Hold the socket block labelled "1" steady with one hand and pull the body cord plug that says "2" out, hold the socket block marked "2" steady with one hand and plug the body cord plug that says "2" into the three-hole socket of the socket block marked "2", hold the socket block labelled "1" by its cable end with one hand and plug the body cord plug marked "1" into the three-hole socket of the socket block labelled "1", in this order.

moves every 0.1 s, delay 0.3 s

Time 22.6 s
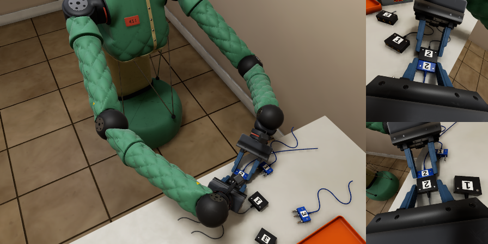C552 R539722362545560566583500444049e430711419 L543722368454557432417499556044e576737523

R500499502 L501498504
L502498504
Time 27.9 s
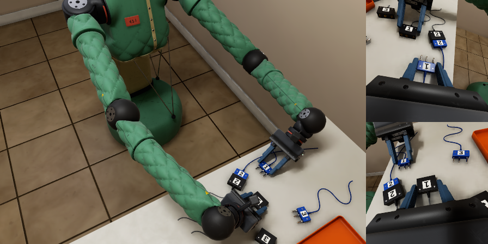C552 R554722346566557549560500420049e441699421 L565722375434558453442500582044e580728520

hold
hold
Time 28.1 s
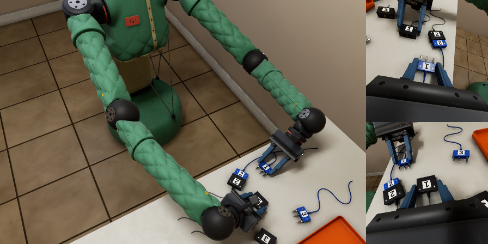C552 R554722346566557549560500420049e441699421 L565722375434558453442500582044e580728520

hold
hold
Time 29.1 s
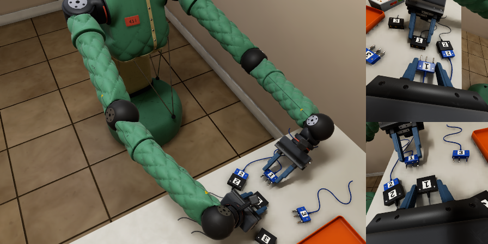C552 R554722346566557549559500419049e440700421 L566718363434559453442499582044e574716509

L497504497500499500500
hold
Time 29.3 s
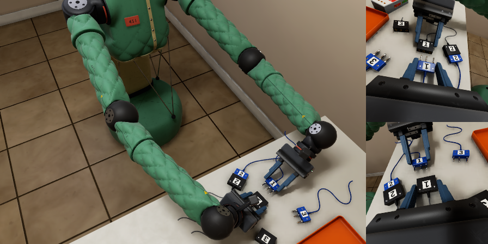C552 R554722346567556549559500419049e440700421 L566719357434559453442499581044e570711503

hold
hold
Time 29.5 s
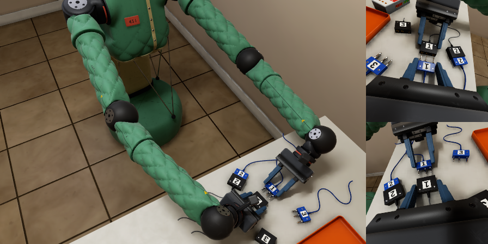C552 R554722346567556549559500419049e440700421 L565721354434559453442500581044e568709501

hold
R498498504 L500498502
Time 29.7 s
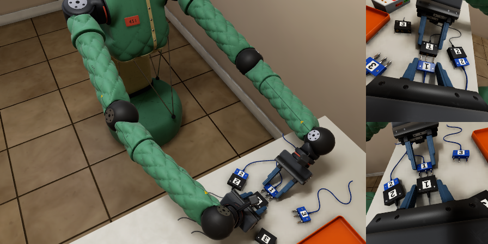C552 R554722346567556549559500419049e440700421 L565722354434559453441499581044e567709501

hold
hold
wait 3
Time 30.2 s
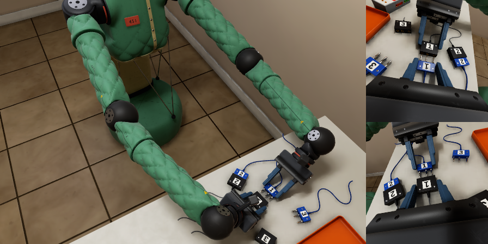C552 R554722346567556549559500419049e440700421 L565722354434559453441499581044e567710501

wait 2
L497498501
L495499500499500500500
L494499498
L495499498
L494498498
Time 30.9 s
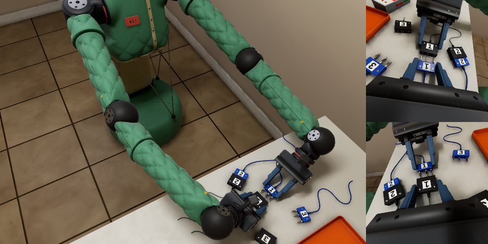C552 R554722346567556549559500419049e440700421 L565722354434559453441499581044e567710501

L493497497
L491497496
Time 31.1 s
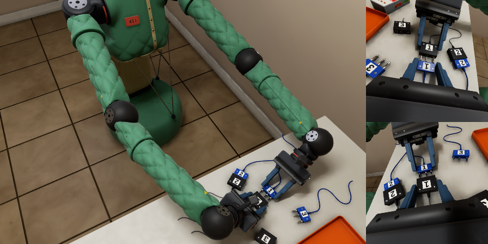C552 R554722346567556549559500419049e440700421 L564722353434558452441500581044e567710501

R500498505 L489498495
R503498507 L489498495
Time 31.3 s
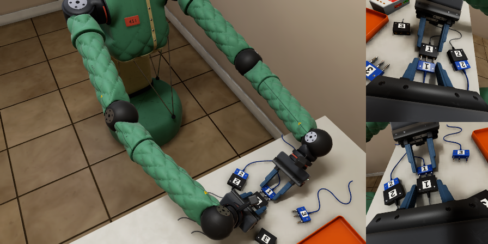C552 R554722346567556549559500419049e440700421 L563722352434558452441500581044e566710500

R505498509 L492497496
R507498510500499499500 L491497496
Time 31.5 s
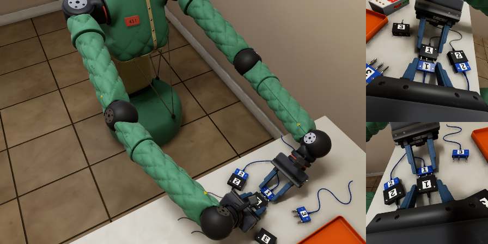C552 R553722345567557549559500419049e440700421 L561722351435559452441500581044e565709499

R508498512500499499500 L489497496
R508498512
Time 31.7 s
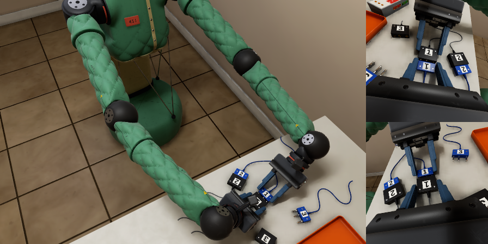C552 R553722345566557549559500419049e440700421 L560722350435559452441500581044e564708498

hold
R505498509 L494497499
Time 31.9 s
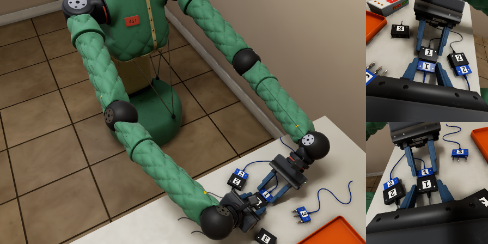C552 R553722345567557548559500419049e440700421 L560722350435559453441500581044e564708498

R502498507 L496498501
R500498506 L499498502
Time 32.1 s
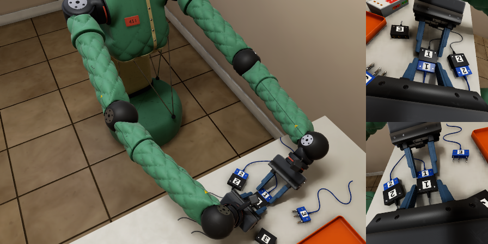C552 R554722346566557548559500419049e440700421 L559722350435560453441500581044e563708498

R499498505 L501497504
R498498504 L502497504
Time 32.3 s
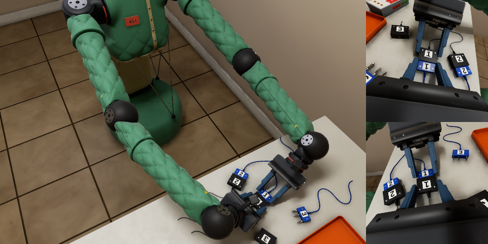C552 R554722346566557548559500419049e440700421 L559722350435560453441500581044e564708498

L503497504
hold
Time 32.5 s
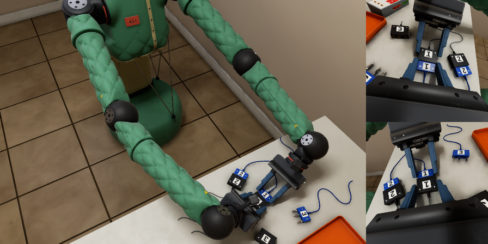C552 R554722346566557549559500419049e440700421 L559722350435559452441500581044e564708498

hold
hold
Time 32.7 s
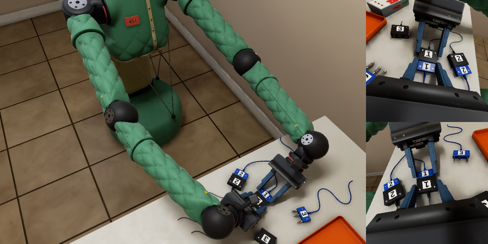C552 R554722346566557549559500419049e440701421 L560722350435559452441500581044e564709499

L500497502
R497498502500500500516 L499497501500500500516
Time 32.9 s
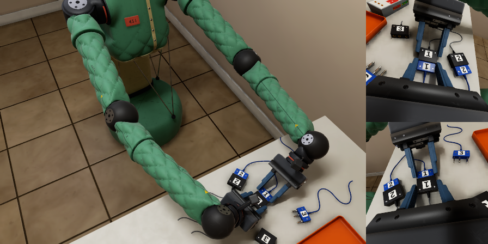C552 R554722346567557549559500419049e440701421 L560722350435559452441500581044e564709499

hold
hold
hold
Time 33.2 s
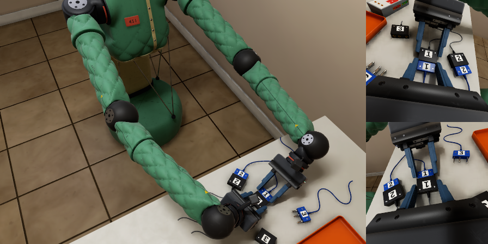C552 R554722346567557549559500419049e440700421 L560722350435559452441500581044e564709499

R497495504 L500496503
R493486502 L504487506
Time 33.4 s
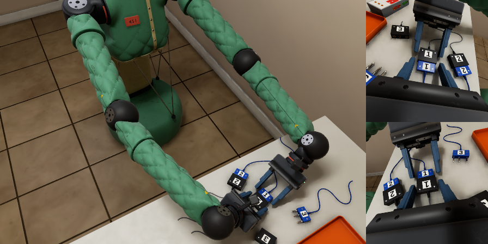C552 R554723346566557549559500420065e441700421 L560722350435559452441500581060e564708498

R488476498500500500525 L509476511499500500530
R482468496e509478501 L512467517
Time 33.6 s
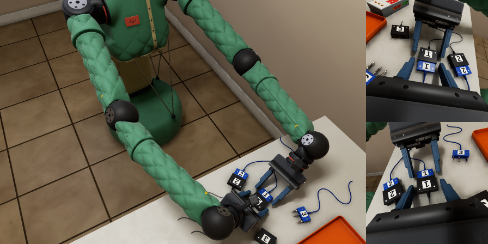C552 R554722346566557549559500420065e441700421 L560722350435559452441500581060e564708498

R477464495 L515464522
R473464496 L516463525e511492506
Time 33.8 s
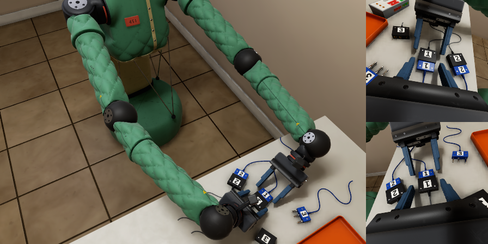C552 R552719345566557549559500420075e439700420 L561719351435559452441500581070e565708499

R473466497 L515466526e510495507
R476473497 L511473523
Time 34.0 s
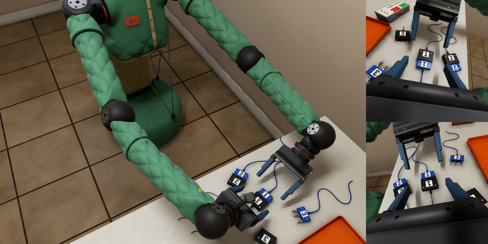C552 R548712343566557549559500419090e438698419 L564712355435559452441501581090e568707501

R482481499 L509481518
R490489501 L504490510
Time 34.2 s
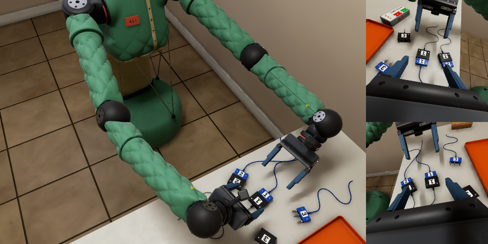C552 R542705342566557549559500419090e434697417 L567704360435559452441501581090e573707505

hold
hold
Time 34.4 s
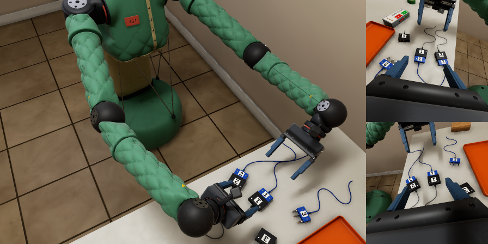C552 R538700341566557549559500419090e430696416 L569699364435559452441501581090e576707508

hold
hold
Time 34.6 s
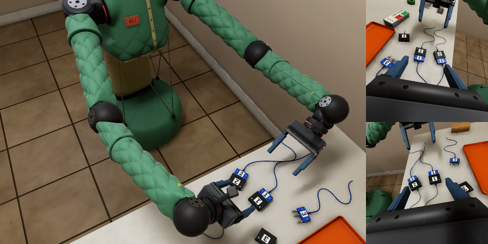C552 R536699341566557549559500419090e428696415 L570698366435559452441500581090e578707509

hold
L500498502
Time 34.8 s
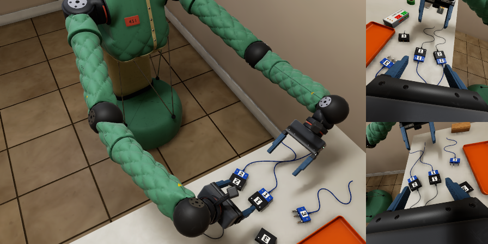C552 R536699341566557549559500419090e428696415 L570698366435558452441500581090e578707509

R500498503
hold
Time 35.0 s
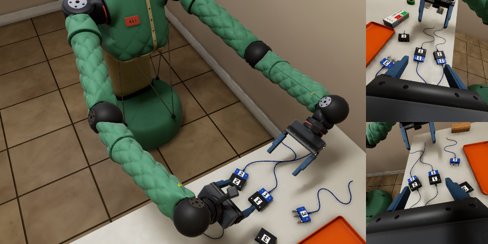C552 R536699341566557549559500420090e428696415 L570698366435558452441500581090e578707509

hold
hold
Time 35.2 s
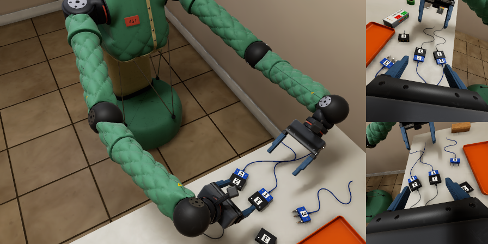C552 R536699341566557549559500420090e428696415 L570698366435558452441500581090e578707509

hold
hold
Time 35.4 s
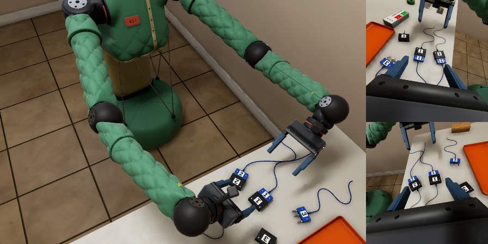C552 R536699341566557549559500420090e428696415 L570698366435558452441500581090e578707509

done
